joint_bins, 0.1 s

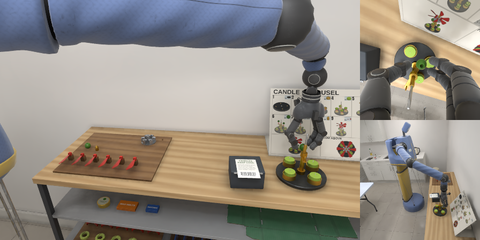R joints 83 47 -105 45 -72 10 146, 888 -710 122, 1 0 -100, 55 -83 1, 40, tips 0 -32 177, 15 31 178, -15 30 179. Torso joints 905. Base. Camera -92 -703 638, 80 43 -41, 45 -89 -5

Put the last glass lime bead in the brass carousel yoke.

132 130 129 132 123 126 128 67 128 128 128 128 128 128 128 128 128 128 128 128 128
